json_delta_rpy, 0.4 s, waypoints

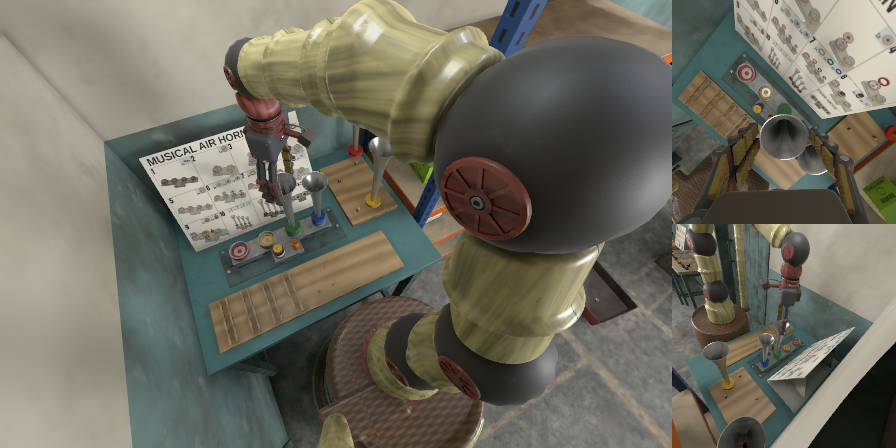R 476 122 256, 0 1 -100, 78 -63 0, 80. Camera 37 166 779, 47 -20 -86, -39 -92 0

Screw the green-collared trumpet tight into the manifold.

{"arm": {"position": {"x": 0.4, "y": -0.1, "z": -0.5}, "rotation": {"roll": -0.5, "pitch": -0.2, "yaw": 53.7}}}
